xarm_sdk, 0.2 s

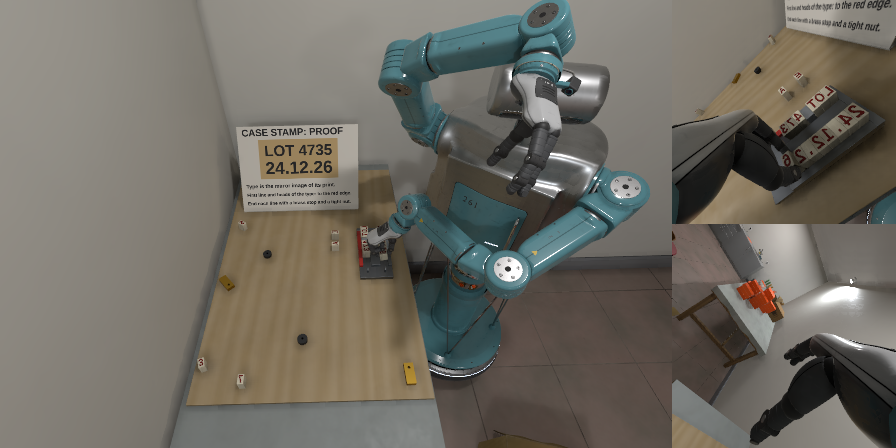R 444 66 584, 43 -12 -89, 76 58 29, 96, tips 15 -12 123, 21 106 124, 4 106 125. L 308 -206 56, -14 13 -98, -67 72 18, 11, tips 16 -28 124, 15 -63 126, 7 -44 67. Base. Camera 940 154 925, -53 -46 -72, -64 76 -1
right.set_servo_cartesian([443.7, 66.4, 584.1, 161.8, 20.1, 120.5])
right.set_gripper_position(850)
right.move_thumb(15.0, -12.0, 123.1)
right.move_index(21.2, 105.7, 124.2)
right.move_middle(4.0, 106.3, 125.3)
left.set_servo_cartesian([308.3, -205.9, 56.1, 169.4, -0.8, -137.1])
left.set_gripper_position(93)
left.move_thumb(15.5, -27.7, 124.4)
left.move_index(15.2, -62.6, 125.5)
left.move_middle(6.6, -43.9, 66.8)
base.move(0.0, 0.0, 0.0)

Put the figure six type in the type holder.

right.set_servo_cartesian([443.7, 66.2, 584.1, 161.8, 20.1, 120.6])
left.set_servo_cartesian([308.8, -207.8, 55.3, 171.4, -0.4, -137.1])
left.set_gripper_position(0)
left.move_thumb(16.3, -33.7, 123.3)
left.move_index(16.5, -56.5, 124.4)
left.move_middle(6.5, -43.8, 67.4)
base.move(0.0, 0.2, 0.0)
